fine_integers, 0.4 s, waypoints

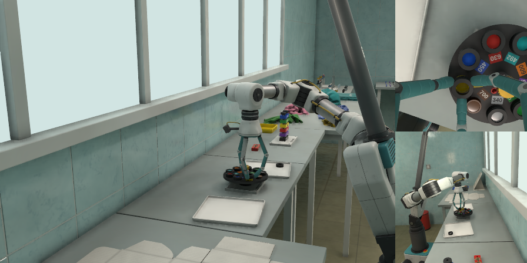R 513 -37 888, 0 0 -100, 2 -100 0, 27, tips 0 -18 199, 18 11 199, -17 11 199. Base. Camera -80 1295 1361, 51 -84 -21, -86 -51 -2
51345,-3741,88774,-31408,-260,-19,2650,0,-1791,19856,1802,1144,19895,-1656,1067,19946,0,0,0

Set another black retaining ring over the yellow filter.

51366,-3705,87952,-31402,-259,-33,1183,0,-412,19420,-471,29,19009,574,-147,19119,8,-5,0
